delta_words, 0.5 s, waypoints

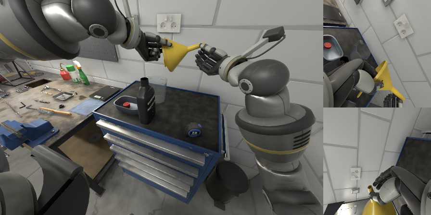R 133 69 392, -64 -37 67, 42 56 71, 14, tips 14 25 104, 17 53 106, 4 51 105, -11 47 102, -23 49 92. L 20 60 392, 96 13 23, 26 -59 -76, 0, tips 13 -32 104, 18 -42 105, 6 -41 105, -8 -33 49, -18 -34 45. Camera 1370, 0 62 78, 100 0 0

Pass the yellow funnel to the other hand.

R right 57 down 19 near 45 tipaway 0 open 30t499486500i501515499m500517500r500521500l499521499 L left 37 up 8 away 21 tipaway 17 cw 8 tipleft 13t503473486i498514493m497513492r500499498l500500500
